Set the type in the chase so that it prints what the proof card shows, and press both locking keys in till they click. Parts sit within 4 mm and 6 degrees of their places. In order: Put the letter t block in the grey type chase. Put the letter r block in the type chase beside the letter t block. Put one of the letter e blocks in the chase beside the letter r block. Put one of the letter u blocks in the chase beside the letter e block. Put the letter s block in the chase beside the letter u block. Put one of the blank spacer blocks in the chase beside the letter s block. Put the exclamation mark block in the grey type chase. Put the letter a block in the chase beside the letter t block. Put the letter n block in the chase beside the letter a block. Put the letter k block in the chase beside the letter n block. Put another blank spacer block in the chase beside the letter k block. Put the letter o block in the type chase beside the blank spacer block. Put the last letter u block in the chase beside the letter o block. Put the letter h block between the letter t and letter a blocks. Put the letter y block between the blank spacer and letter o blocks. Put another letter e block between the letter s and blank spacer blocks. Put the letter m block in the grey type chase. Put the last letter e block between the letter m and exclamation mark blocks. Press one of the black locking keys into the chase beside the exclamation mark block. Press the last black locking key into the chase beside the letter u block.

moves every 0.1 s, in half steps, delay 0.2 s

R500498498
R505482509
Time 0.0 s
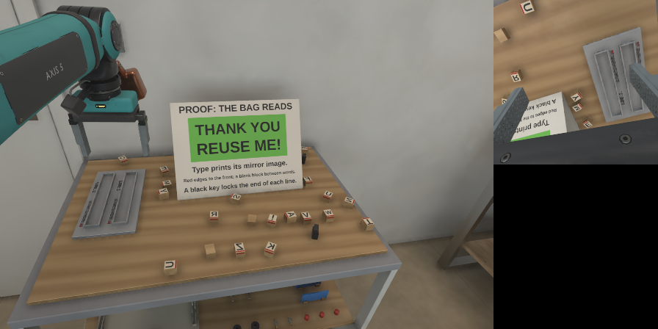C534 R434586380500600500401500490110

R511456525502502500500
R528446561502504500500
R546454599504508500500
R562474632506510501500
R572490652506512500500
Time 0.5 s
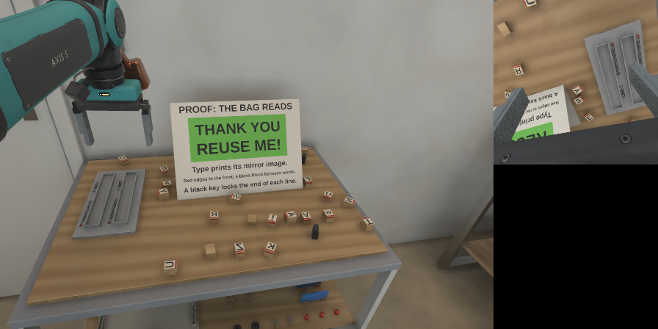C534 R436580385500600501400500491110

R576496657508512501500
R576498660508512500500
R577498658508512498500
R576498661508512498500
R575500659508512498500
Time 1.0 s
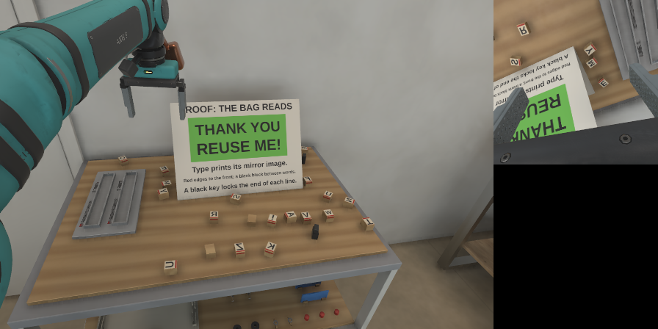C534 R448578411499600504400499498110

R574500658506512500500
R568500643506510500500
R558500623
R541500587
hold
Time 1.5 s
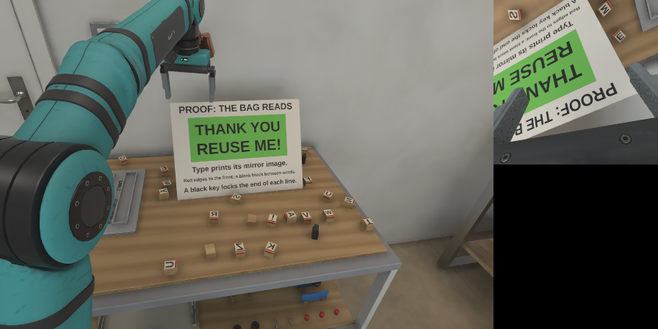C534 R464578445500600508400499506110

R510498519
hold
hold
hold
hold
hold
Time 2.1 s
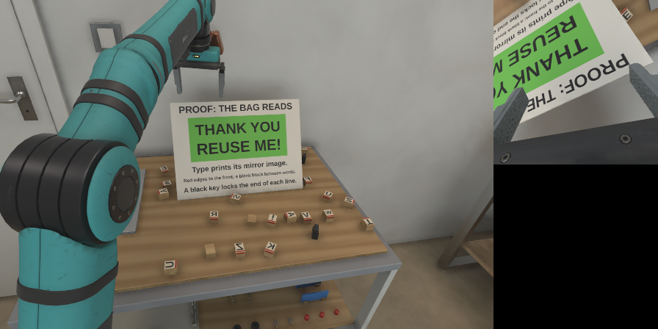C534 R468578453500600509400500507110

R498496496
R495494494
R495492494
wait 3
R498498498 E501501
E507517
E520545
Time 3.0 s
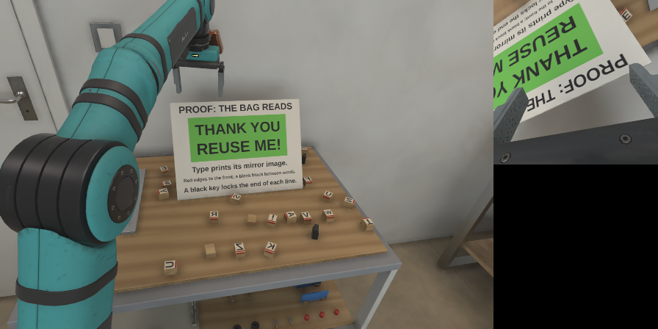C534 R468578453500600509400500507110

E535579
E546604
E549611
E542596
E528564
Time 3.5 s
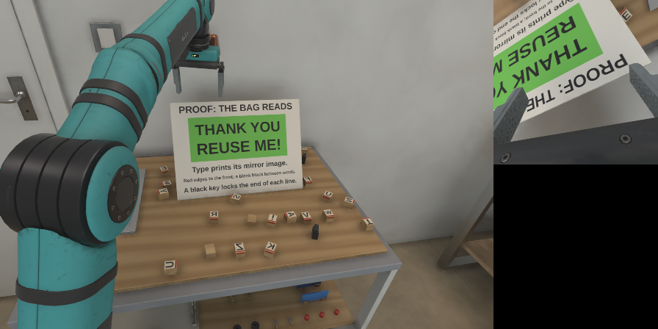C534 R468578453500600509400500507110

hold
hold
hold
hold
hold
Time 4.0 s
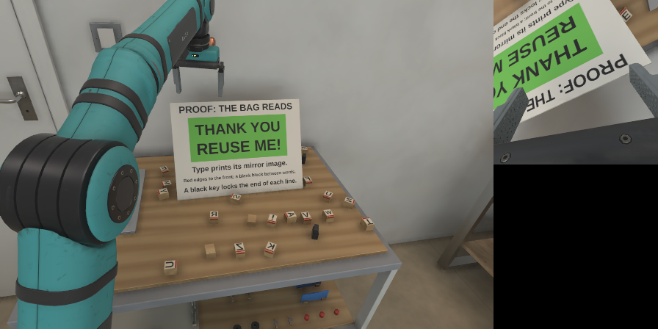C534 R468578453500600509400500507110

hold
R529500486500510500460
R560506474500520500460
R601526456498532500460
R625546446498538500460
R639564443496542501474
R645570440498544500500
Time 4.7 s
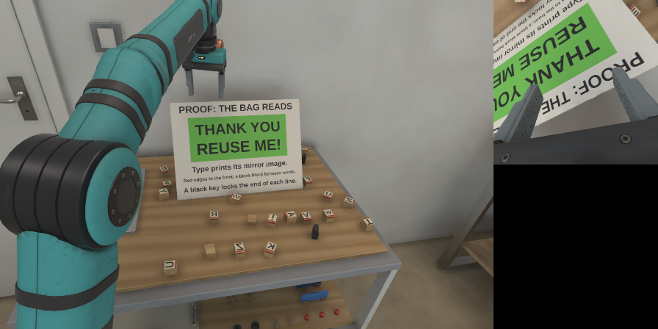C534 R475579450501600509401500515069

R645572439496546499500
R646574439496546499500
R646574439496548500500
R646574439498548501500
R647574439498548501500
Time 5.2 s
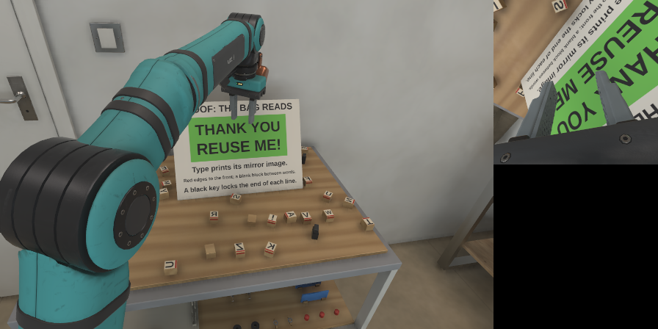C534 R502593439502600506410499543043

R645574437498548501500
R645574440496548501500
R644576441496548501500
R645574440497548500500
R644574439497546500500
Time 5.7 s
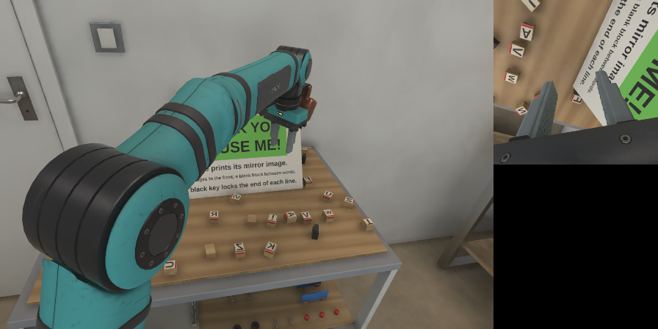C534 R531608428502600503428499570043

R645574439499544502500
R644574439499542502500
R646576441499540502500
R646574439497536501500
R644576441497532501500
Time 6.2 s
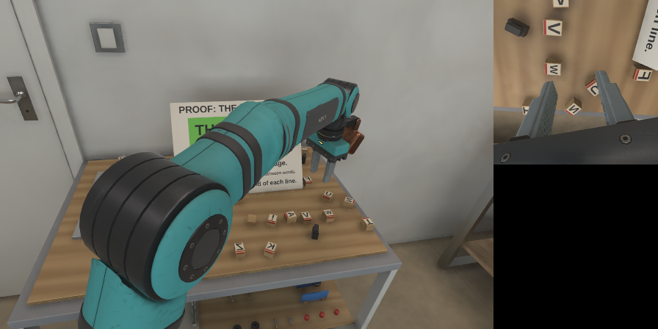C534 R559623417501600501453499588043

R640574442498528499500
R620570449500524500500
R595562458500518500500
R559542473
hold
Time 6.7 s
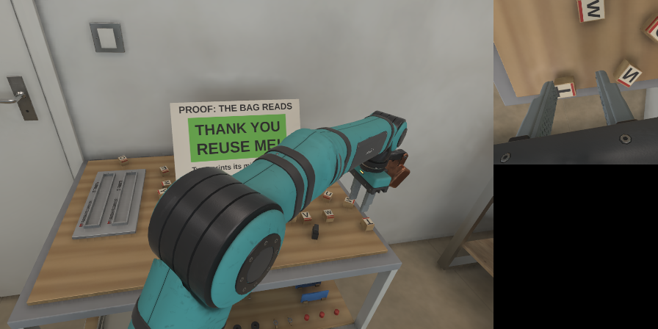C534 R587638406500600500473500596043

hold
hold
hold
R500520502
R499540504500498500500
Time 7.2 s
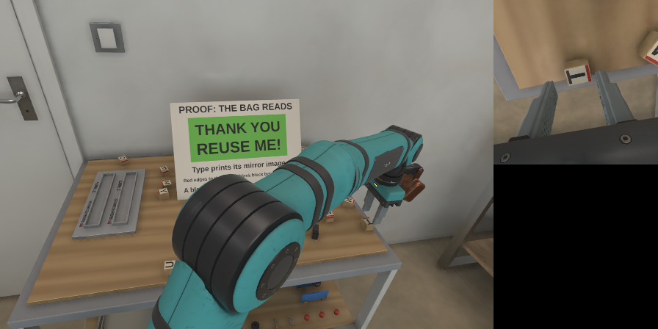C534 R595644403500600500478500597043

R499550504
R498542502
R498524500
hold
hold
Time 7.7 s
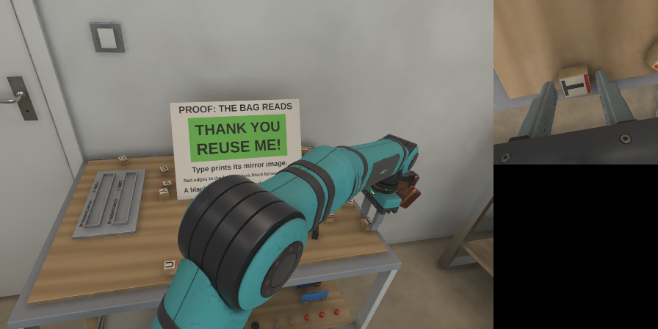C534 R595650403499600500477500597043

R499498498
hold
hold
R499496498500500498477
hold
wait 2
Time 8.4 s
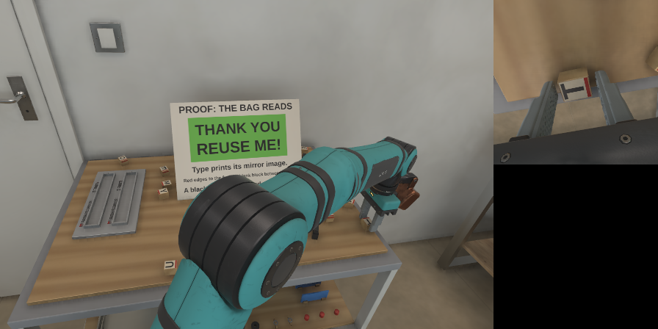C534 R595652404500600500477500597042

R499474498
R499438498
R472410497500492500500
R423406496500480500500
R370426493500466500500
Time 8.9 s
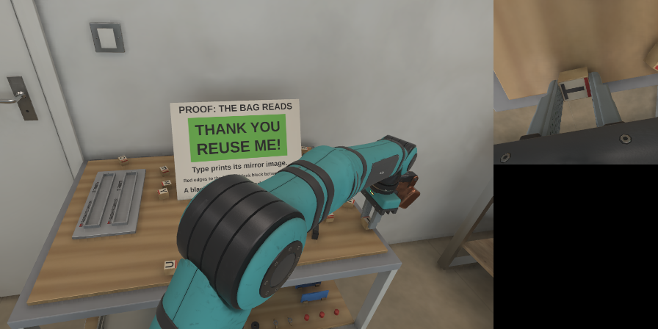C534 R595650404500600500477500597029

R334450492500458500500
R318468492500452500500
R314478492499452502500
R312484492499450502500
R312486490501450503500
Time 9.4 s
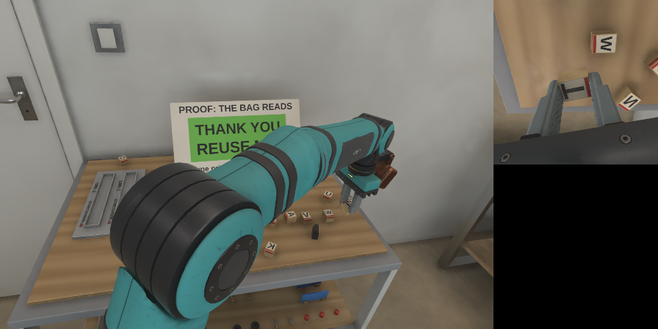C534 R573636403501600500458501591029

R311490491501448503500
R311490489500448503500
R312492492499448502500
R312494491500448500500
R312496492501448502500
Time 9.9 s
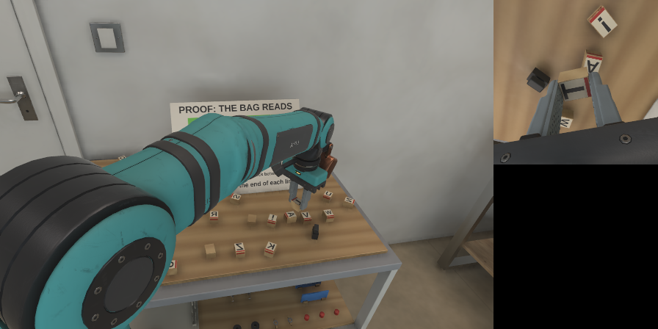C534 R537634401500600500430501571029

R313496492501448502500
R313498492499448503500
R314500492499448503500
R314504490499450503500
R315504493501452502500
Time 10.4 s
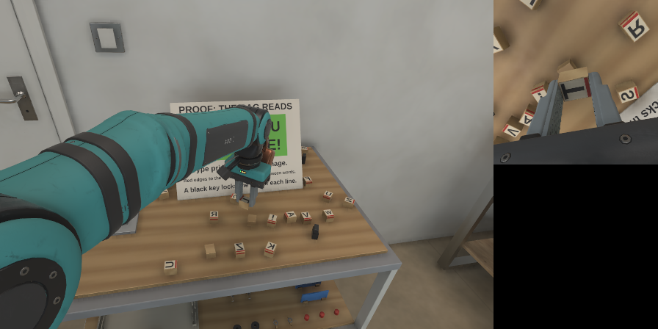C534 R501634400501600500410501543029

R315506492501454502500
R315508493500454502500
R316512492500458502500
R314512493500460502500
R315516492500464502500
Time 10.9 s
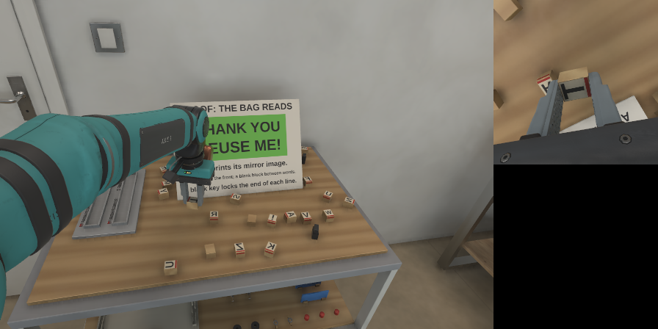C534 R469635399501600500401501514029

R318518492500468502500
R332522492500474502500
R356526495500478502500
R394524496
R438516498500492502500
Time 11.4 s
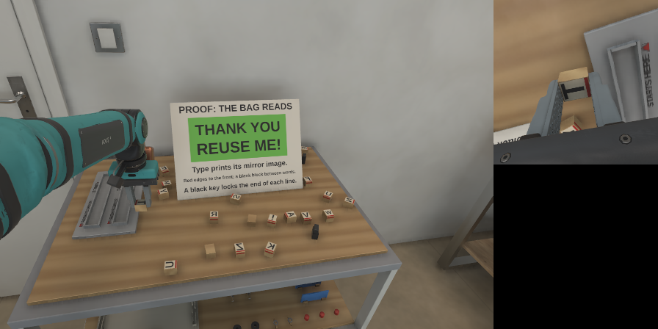C534 R430638397501600500401501487029

hold
hold
hold
hold
hold
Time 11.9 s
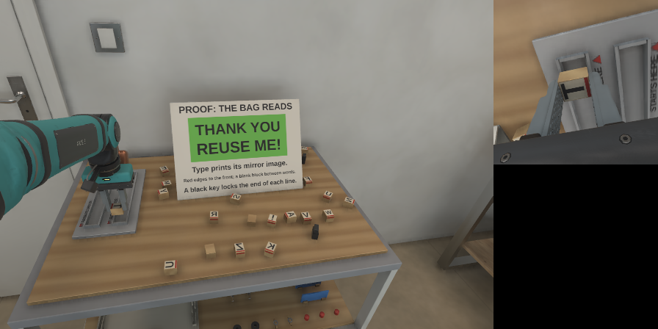C534 R417642397500600500402500481029

hold
R502500500
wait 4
R501508496
R501520496
R501530496
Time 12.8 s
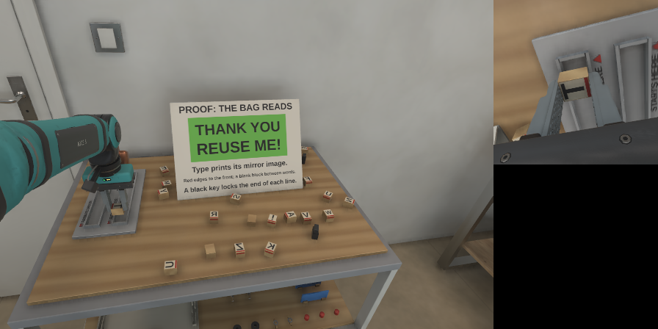C534 R417642397500600500402500481029

R502532498
R502528498
R501524496
R501516494
R501510494
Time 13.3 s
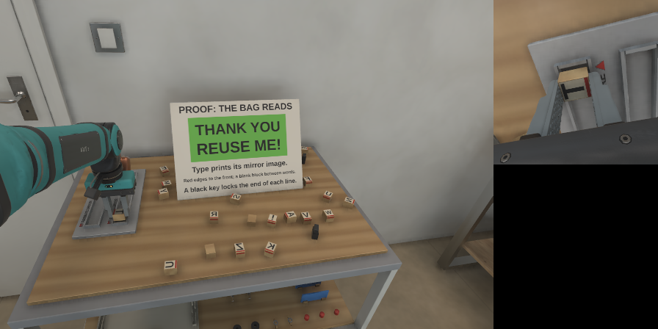C534 R417647397500600499402500481029

hold
hold
hold
R500498498500500500514
hold
hold
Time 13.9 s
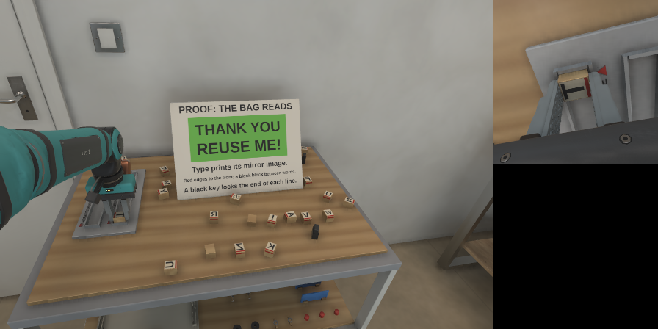C534 R417649397500600500402500481029

hold
R500492498
R502462498500498500500
R512430500500492500500
R542422502500470500500
R578440506500448500500
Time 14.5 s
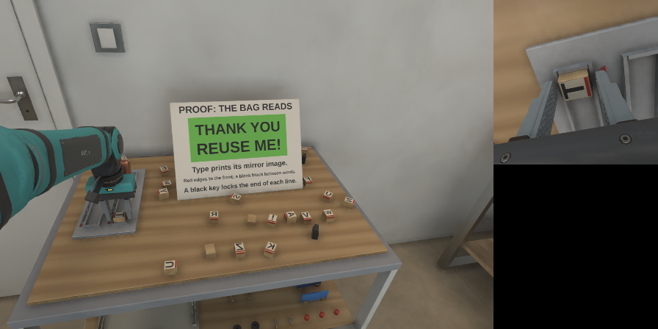C534 R417649397500600499402500481043

R605464509500428500500
R618480511500420500500
R620488511500416500500
R620490511500414500500
R618494512500414500500
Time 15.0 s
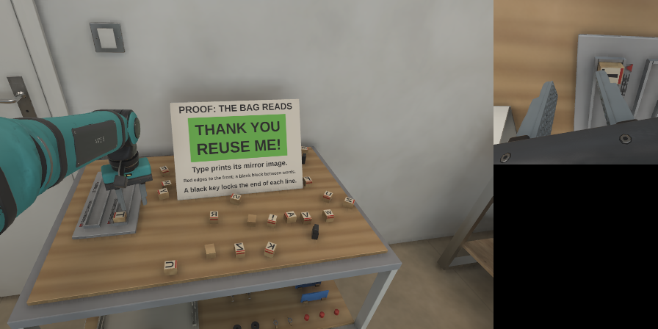C534 R431638398500600500413500450043

R618496511500414500500
R620502511502414499500
R622506510502416499500
R627514511501418497500
R631520513499424498500
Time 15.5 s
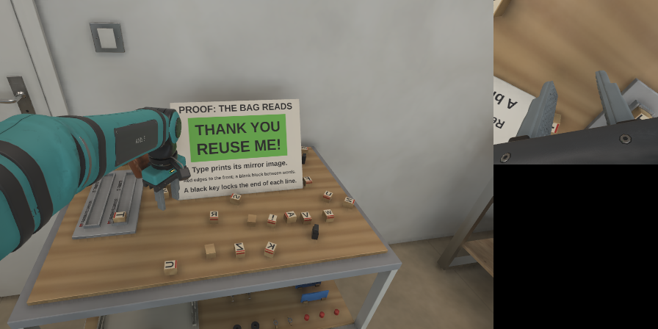C534 R454637401499600500455500411043

R621528513500436498500
R600532510500452500500
R566524505
R534514500500486498500
hold
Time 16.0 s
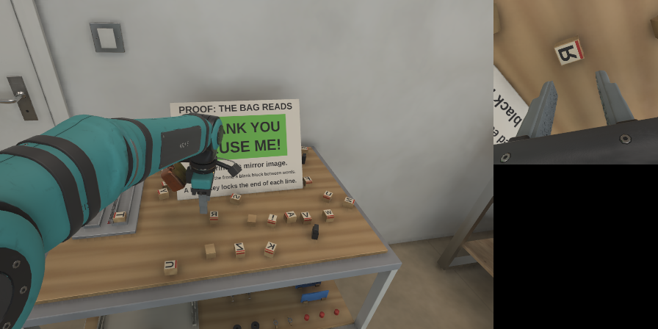C534 R478642403499600500501500400043

hold
hold
hold
hold
hold
hold
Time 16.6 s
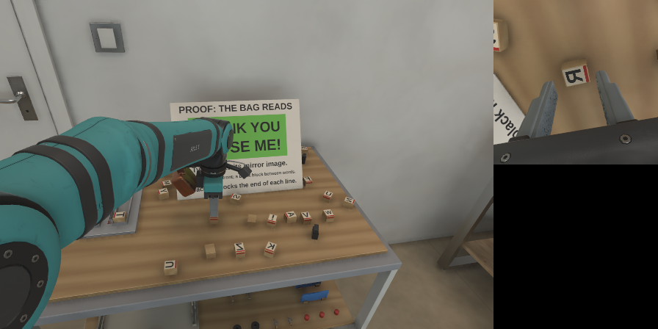C534 R482644403500600500507500400043

hold
R496520498
R496540498500498500500
R496550498
R498542498
R498526498
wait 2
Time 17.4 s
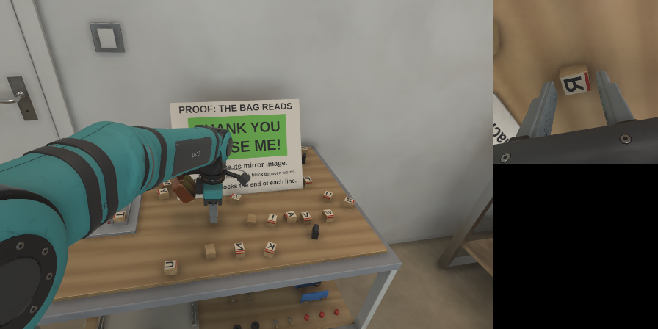C534 R482650403500600500508500400043

hold
hold
R500498498500500500477
hold
hold
hold
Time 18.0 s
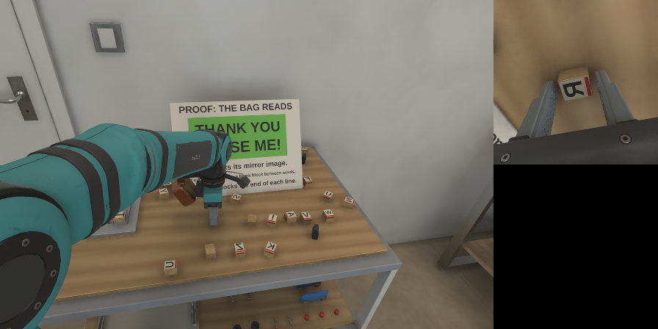C534 R482652403500600500508500400042

R498476498
R498438498
R478410496500512500500
R443402491500530500500
R405420487500550500500
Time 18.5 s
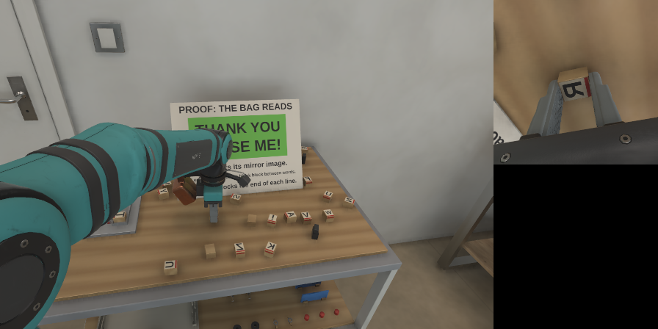C534 R482650403500600500508500400029

R376444484500564500500
R363466483500572500500
R359478482500576500500
R360486481500578502500
R361490482501580502500
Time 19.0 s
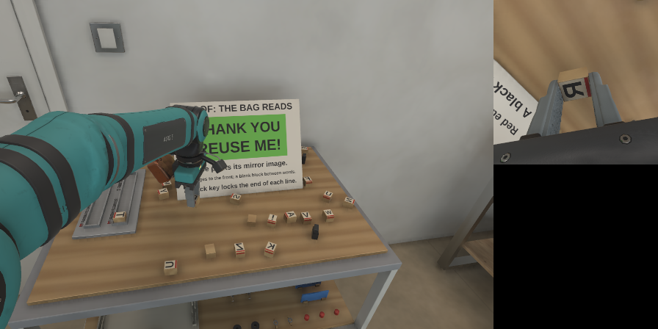C534 R468636402501600500483500401029

R362494482501580502500
R361498483501578502500
R360504481501578502500
R358510480501576501500
R355516481502574501500
